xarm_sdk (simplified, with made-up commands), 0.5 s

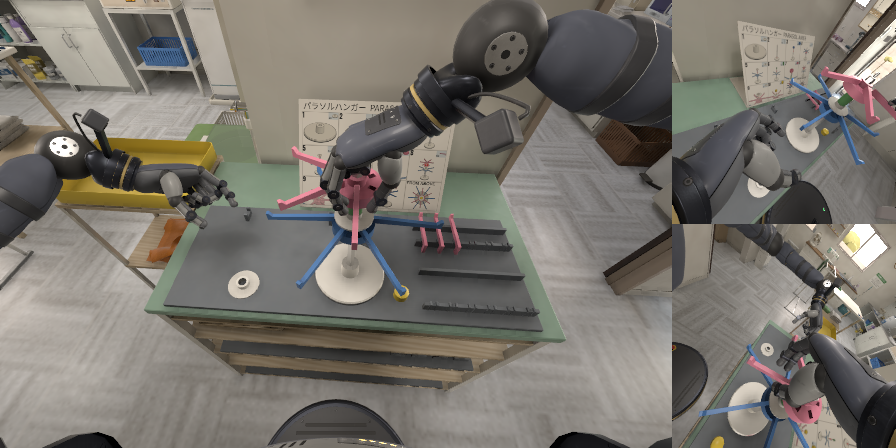R 392 -31 345, -3 4 -100, 5 100 4, 24, tips 15 28 124, 23 67 125, 6 67 125, -10 43 59, -22 40 54. L 466 219 248, -50 -67 -55, -86 45 22, 39, tips 15 -10 124, 15 -84 125, 7 -43 74, -10 -40 66, -22 -39 59. Base. Head 0 51. Camera 127 0 628, 63 0 -78, 0 -100 0
right.set_servo_cartesian([392.1, -31.5, 345.5, 177.5, -1.7, 177.1])
right.set_gripper_position(215)
right.move_thumb(14.8, 27.7, 124.3)
right.move_index(23.3, 67.2, 125.2)
right.move_middle(6.0, 66.7, 124.8)
right.move_ring(-10.3, 42.5, 58.9)
right.move_little(-21.7, 40.4, 53.8)
left.set_servo_cartesian([466.5, 219.1, 248.4, 157.9, -53.8, -99.6])
left.set_gripper_position(343)
left.move_thumb(15.4, -9.7, 124.3)
left.move_index(15.4, -83.7, 125.3)
left.move_middle(6.5, -43.4, 74.1)
left.move_ring(-9.7, -40.3, 65.9)
left.move_little(-21.6, -39.3, 59.4)
base.move(0.0, 0.0, 0.0)
head.move(0.0, 50.9)

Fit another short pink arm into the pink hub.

right.set_servo_cartesian([444.4, -115.0, 351.0, 179.9, -0.1, 177.0])
right.set_gripper_position(266)
right.move_thumb(14.8, 24.8, 124.2)
right.move_index(23.3, 69.3, 125.3)
right.move_middle(6.0, 68.8, 124.9)
right.move_ring(-9.9, 40.7, 65.2)
right.move_little(-20.9, 39.2, 59.0)
left.set_servo_cartesian([466.3, 219.4, 248.5, 158.0, -53.8, -99.7])
left.set_gripper_position(345)
left.move_thumb(15.4, -10.5, 124.4)
left.move_index(15.4, -83.9, 125.3)
left.move_middle(6.5, -44.1, 74.2)
left.move_ring(-10.6, -40.3, 66.0)
left.move_little(-21.4, -39.4, 59.5)
